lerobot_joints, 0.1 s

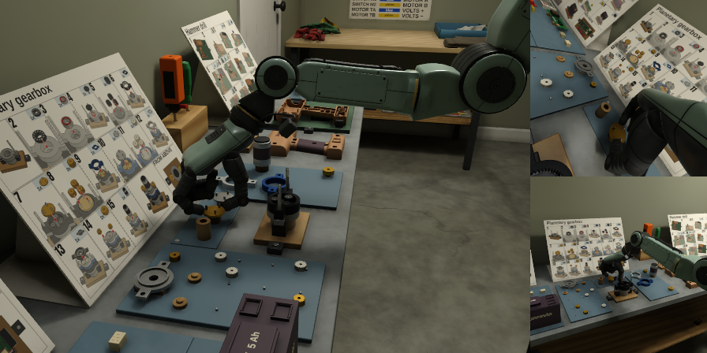R joints 17 18 77 14 -61 -24, 685 -116 13, 0 0 -100, 100 8 0, 19, tips 22 29 129, 23 81 130, 8 53 90, -13 48 80. Torso joints 766. Camera 753 659 437, -19 -89 -42, -98 21 0
{"j1.pos": 16.7, "j2.pos": 18.1, "j3.pos": 77.3, "j4.pos": 14.4, "j5.pos": -61.0, "j6.pos": -24.1, "grip.pos": 16, "thumb_x.pos": 22.0, "thumb_y.pos": 28.9, "thumb_z.pos": 128.6, "index_x.pos": 23.2, "index_y.pos": 80.9, "index_z.pos": 130.5, "middle_x.pos": 7.7, "middle_y.pos": 52.6, "middle_z.pos": 89.8, "ring_x.pos": -13.2, "ring_y.pos": 48.4, "ring_z.pos": 79.9, "t1.pos": 765.9}

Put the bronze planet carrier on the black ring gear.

{"j1.pos": 16.7, "j2.pos": 18.1, "j3.pos": 77.3, "j4.pos": 14.4, "j5.pos": -61.0, "j6.pos": -24.1, "grip.pos": 15, "thumb_x.pos": 22.1, "thumb_y.pos": 29.3, "thumb_z.pos": 128.5, "index_x.pos": 23.0, "index_y.pos": 78.2, "index_z.pos": 130.5, "middle_x.pos": 7.7, "middle_y.pos": 52.7, "middle_z.pos": 88.3, "ring_x.pos": -13.2, "ring_y.pos": 48.4, "ring_z.pos": 78.9, "t1.pos": 765.9}
